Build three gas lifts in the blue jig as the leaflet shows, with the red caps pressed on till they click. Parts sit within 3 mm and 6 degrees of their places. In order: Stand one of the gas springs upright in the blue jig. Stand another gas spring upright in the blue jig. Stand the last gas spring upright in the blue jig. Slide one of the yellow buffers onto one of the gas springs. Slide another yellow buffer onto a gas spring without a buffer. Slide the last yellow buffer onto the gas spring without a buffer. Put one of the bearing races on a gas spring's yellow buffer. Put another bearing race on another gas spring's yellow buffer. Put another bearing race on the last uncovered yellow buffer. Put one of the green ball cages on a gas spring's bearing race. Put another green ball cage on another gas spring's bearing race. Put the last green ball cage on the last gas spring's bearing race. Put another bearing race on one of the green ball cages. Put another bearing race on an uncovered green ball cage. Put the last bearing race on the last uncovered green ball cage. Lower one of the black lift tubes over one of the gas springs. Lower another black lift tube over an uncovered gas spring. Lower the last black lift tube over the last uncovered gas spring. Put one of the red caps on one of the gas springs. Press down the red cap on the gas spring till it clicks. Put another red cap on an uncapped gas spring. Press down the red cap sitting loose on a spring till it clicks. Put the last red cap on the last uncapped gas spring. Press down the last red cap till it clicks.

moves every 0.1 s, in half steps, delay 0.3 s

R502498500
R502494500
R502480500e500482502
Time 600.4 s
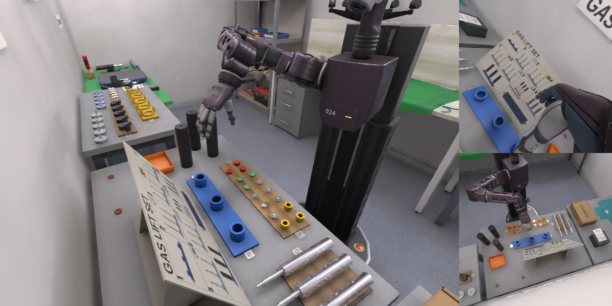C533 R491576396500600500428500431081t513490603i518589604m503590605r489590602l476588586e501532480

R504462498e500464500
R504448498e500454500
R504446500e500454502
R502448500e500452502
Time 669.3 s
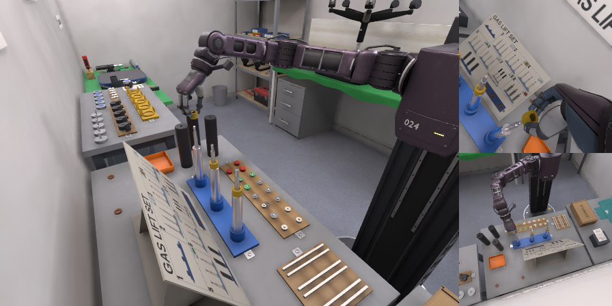C533 R470572414500600500426500433018t513523605i520553605m505553605r492535547l482535543e544541460

R498534498
R500528498
R502522498
R504522498
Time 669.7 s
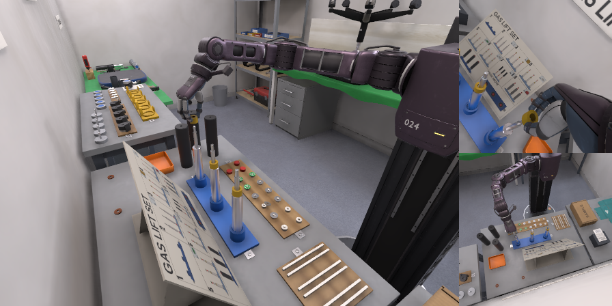C533 R469577414500600500426500433018t513523605i520553605m505553605r492535547l482535543e544543460

R504522500
R502524500
R502526500
R502532498
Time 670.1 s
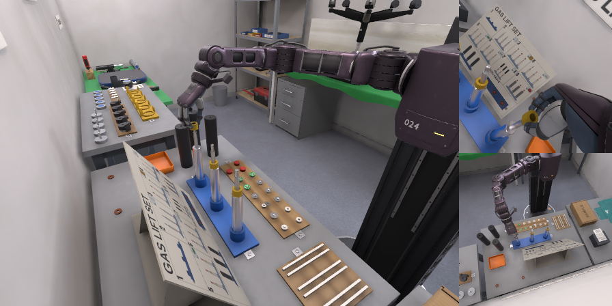C533 R470582414500600500426500433018t513523605i520553605m505553605r492535547l482535543e544545461

R502542498
R502554498
R502550498
R502536500t502510498i499495499m500495498
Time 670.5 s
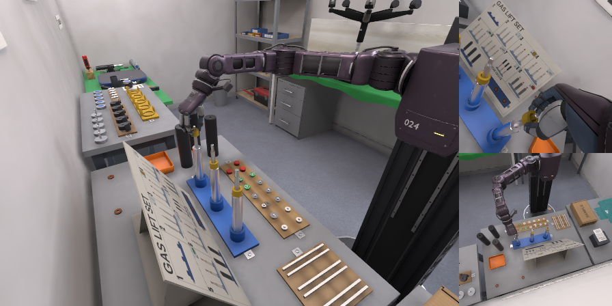C533 R469589414500600500426500433018t513523605i520553605m505553605r492535547l482535543e545548461

R502520500t500503499i500498499m500498499
R504508498t500499500i500501500m500501500
Rt499497500i500503500m500504500
Rt500496500i500505500m500506500
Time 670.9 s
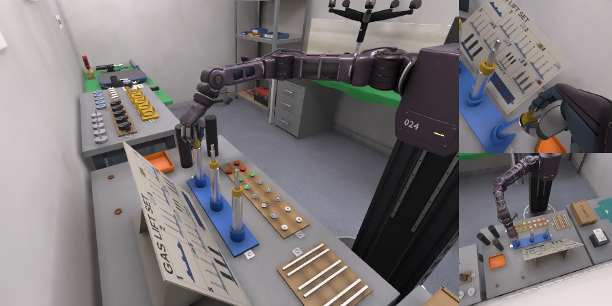C533 R469597414500600500426500433019t513523605i520554606m505553605r492535547l482535543e545551461

Rt500492500i500509500m500510500r500500503l500499503
Rt500495500i500507500m500507500r500499503
Rm500504500r500498506l500498505
Rr500500504l500499503
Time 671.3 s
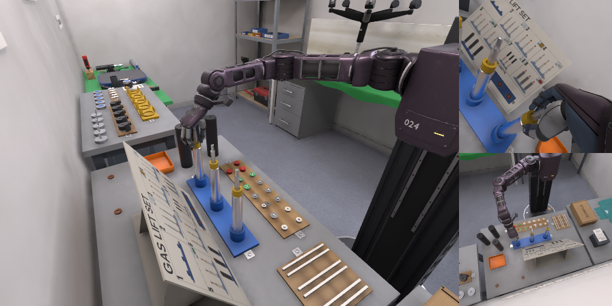C533 R470597414500600500426500433032t513516605i520561605m505561605r492535548l482534544e545551461

Rr500500503
Rr500500502l501500501
R504498500t500501500r500499503l501500502
Rr500500502
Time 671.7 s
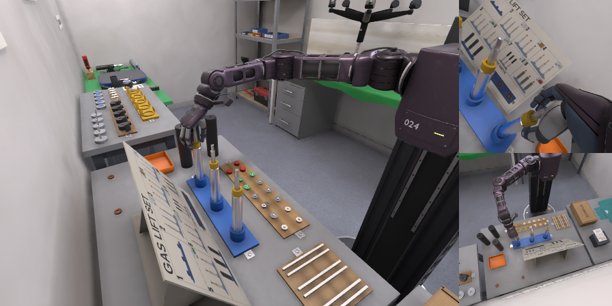C533 R470597414500600500426500433036t512515605i520563606m505564605r492534553l482533548e545551461

Rr500500501
R502498498l500500501
hold
R502486498
R504464498
R504436498e498470502
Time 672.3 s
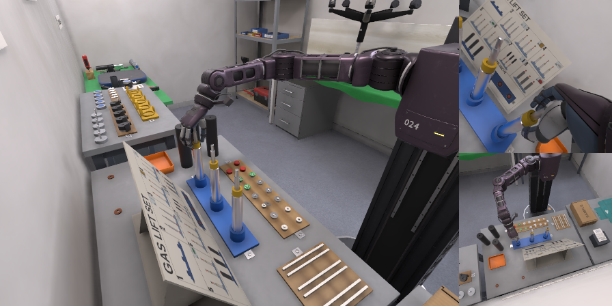C533 R470597414500600500426500433035t513516605i520563606m505564605r492534555l482533550e545551461

R502412500
R520406499i500499500m500499500
R554424498
R584460499
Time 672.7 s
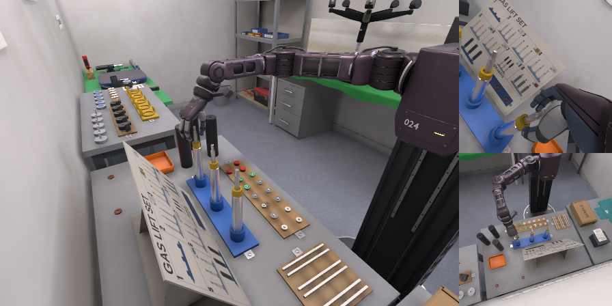C533 R470584414500600500426500433035t513516605i520563606m505564605r492534555l482533550e545546461

R600498501500498500500
R600534499
R590564497
R578584497498498498500
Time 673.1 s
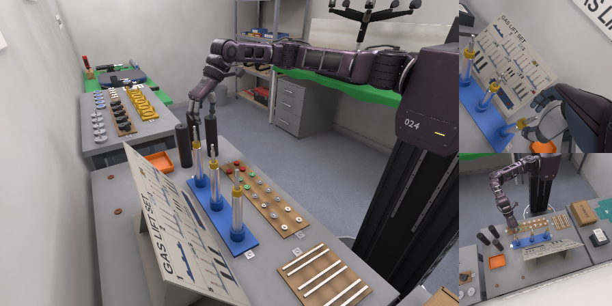C533 R484577414499600500426500433034t513516605i520562605m505563605r492534555l482533550e552543471

R572592498
R568594498500498498500
R566596498
R564596498500498500500
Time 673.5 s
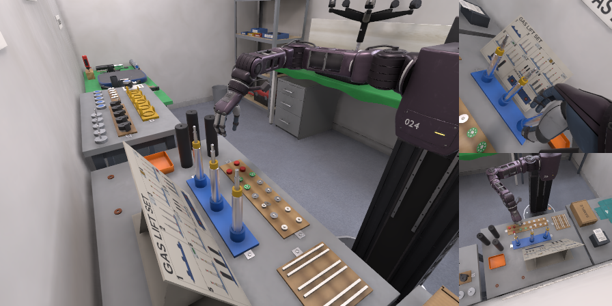C533 R501594414499600500426499432034t513516605i520562605m505563605r492534555l482533550e561547480

R562596498
R560592498
R558586498500498498500
R550572498
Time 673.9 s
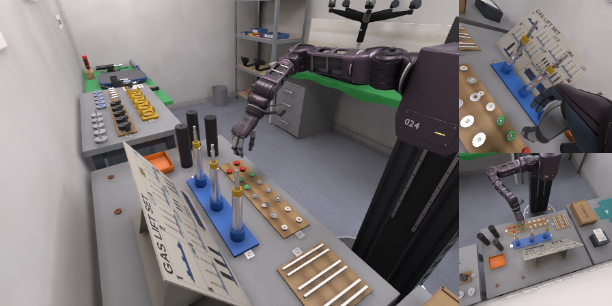C533 R513612414499600500427500432034t513516605i520562605m505563605r492534555l482533550e566549483

R536552497
R522532497
hold
hold
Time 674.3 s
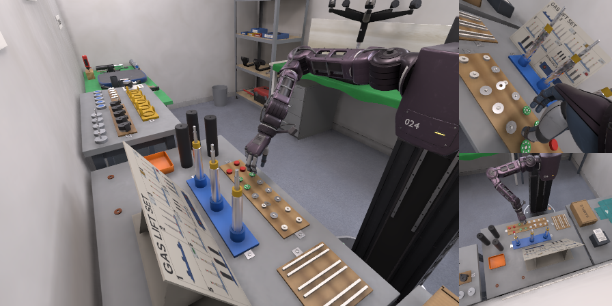C533 R523627414500600500428500431034t513516605i520562605m505563605r492534555l482533550e566552483

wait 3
R498500500
hold
hold
R500500498
